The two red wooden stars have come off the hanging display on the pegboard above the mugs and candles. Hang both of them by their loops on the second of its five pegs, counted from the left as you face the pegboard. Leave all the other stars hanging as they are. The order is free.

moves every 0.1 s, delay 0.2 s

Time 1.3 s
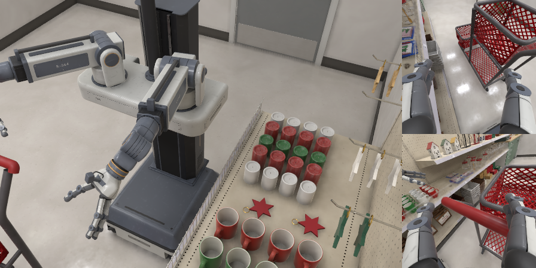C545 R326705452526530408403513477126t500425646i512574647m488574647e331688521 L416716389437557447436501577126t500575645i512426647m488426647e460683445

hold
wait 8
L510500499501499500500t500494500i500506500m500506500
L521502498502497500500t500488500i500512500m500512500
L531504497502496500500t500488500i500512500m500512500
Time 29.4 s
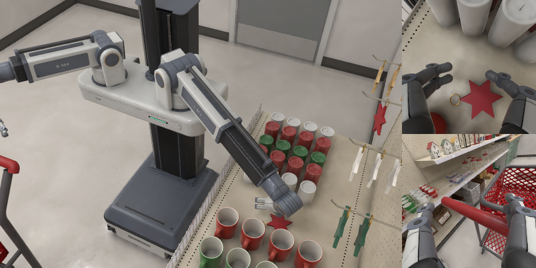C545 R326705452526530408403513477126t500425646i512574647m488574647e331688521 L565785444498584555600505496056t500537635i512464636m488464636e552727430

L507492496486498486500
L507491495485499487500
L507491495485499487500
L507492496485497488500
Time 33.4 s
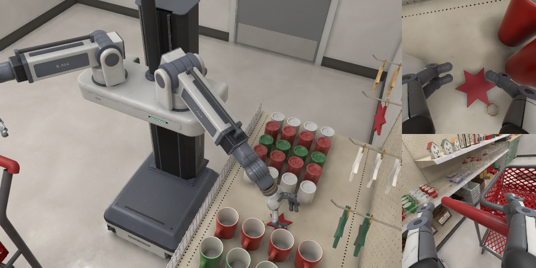C545 R326705452526530408403513477126t500425646i512574647m488574647e331688521 L579784429555580475444513418056t500537635i512464636m488464636e531726462

hold
L501499500499500499500
hold
hold
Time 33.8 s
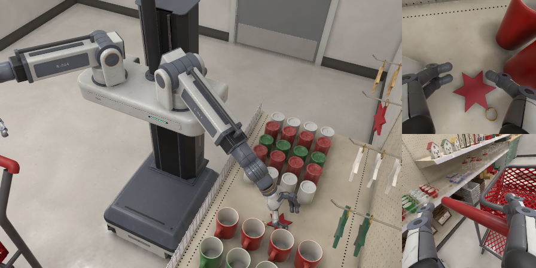C545 R326705452526530408403513477126t500425646i512574647m488574647e331688521 L580785428557577470445508417056t500537635i512464636m488464636e530728464

hold
L498503499
L497508498
L497512498
L497513498500501501500
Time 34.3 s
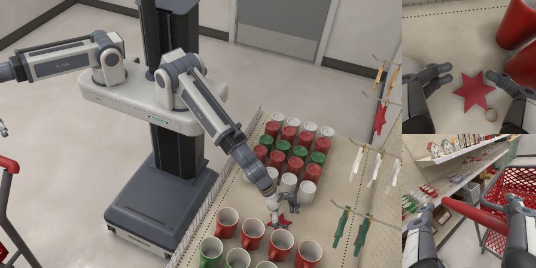C545 R326705452526530408403513477126t500425646i512574647m488574647e331688521 L579786428557576470445508417056t500537635i512464636m488464636e530728464

L498513499
L499512500
L500508500
L500505500
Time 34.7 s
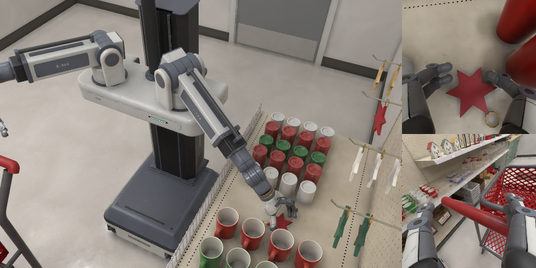C545 R326705452526530408403513477126t500425646i512574647m488574647e331688521 L578792427556577469444508418056t500537635i512464636m488464636e530733463

hold
Lm500500501
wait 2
L500503501t500492495i500508495m500509496
L500505501t500488494i500512494m500513495
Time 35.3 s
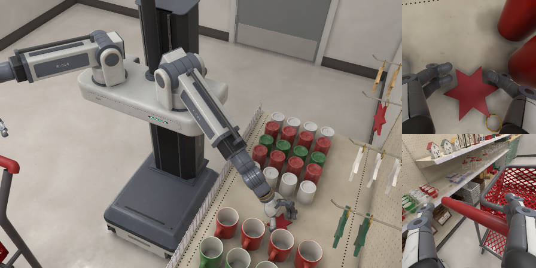C545 R326705452526530408403513477126t500425646i512574647m488574647e331688521 L578794427556577469444508418056t500537635i512464636m488464635e530735463

Lt500489496
Lt500494498i500508498m500510498
L500502499t500505503i500503499m500503499
Lt500496501i500507497m500510497
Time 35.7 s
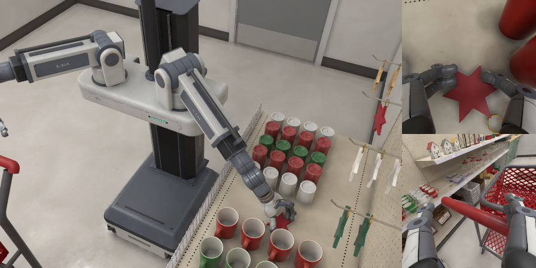C545 R326705452526530408404513477126t500425646i512574647m488574647e331688521 L578794427556577470444509418037t500527630i512475631m488471631e530736463

Lt500487497i500512494m500515494
Lt500483494m500515494
Lt500486495i500506497m500515495
Lt500484490i500507499m500521494
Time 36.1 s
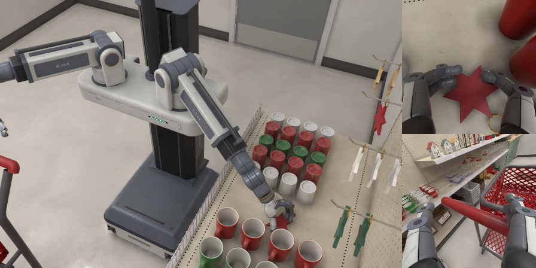C545 R326705452526530408403513477126t500425646i512574647m488574647e331688521 L578795427556577469444508418035t500529632i512482628m488472630e530736463

Lt500486490i500504501m500520495
Lt500488491i500502502m500519496
L501502501t500490493i500499502m500518496
L501501501t500493496i500496502m500515497
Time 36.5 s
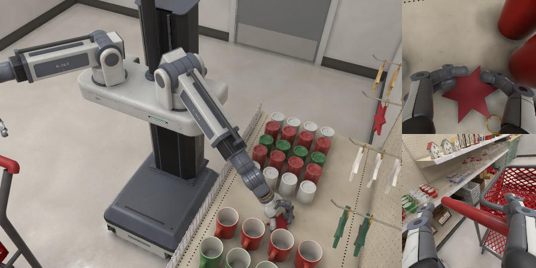C545 R326705452526530408403513477126t500425646i512574647m488574647e331688521 L578794427556577469444508418029t500527631i512491625m488470631e530736462

L501498501t500495497i500495502m500513498
L500493500t500496497i500495502m500511498
L500486500t500497498i500496502m500510498
L500480500t500498499i500496502m500508498
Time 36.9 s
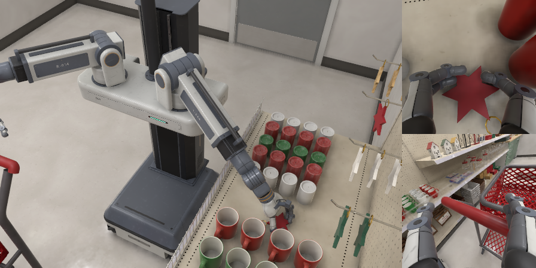C545 R326705452526530408404513477126t500425646i512574647m488574647e331688521 L578794427556577470444508418031t500528630i512487628m488472632e530735463

L501478501502502499500t500498499m500507498
L501478502506505498500
L502478503509507497500t500496498
L502479503511509496500t500494498i500502499m500508497
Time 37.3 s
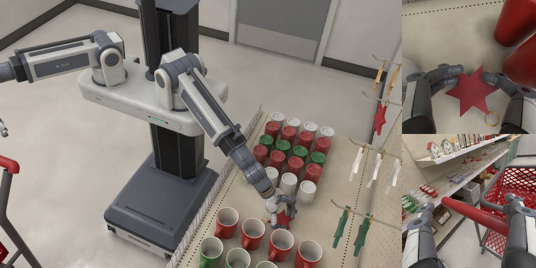C545 R326705452526530408403513477126t500425646i512574647m488574647e331688521 L578786427556577470442511419034t500530630i512483630m488474632e530730463

L502479504513511495500
L502479504513511495500t500495498i500501499
L502479505513511496500t500496499m500507497
L502480505513510496500t500497499i500499501
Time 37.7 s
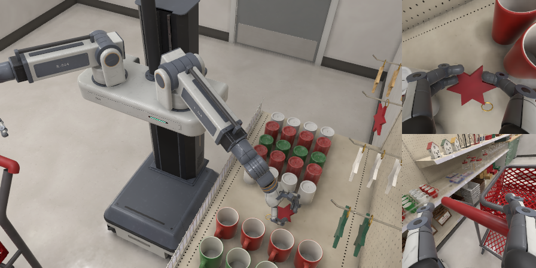C545 R326705452526530408403513477126t500425646i512574647m488574647e331688521 L579778428557578475434525429033t500530630i512484629m488474632e530722462

L502482505512509496500
L502484504511508497500i500498501m500506498
L502487504508507498500
L501490503506505498500t500497499
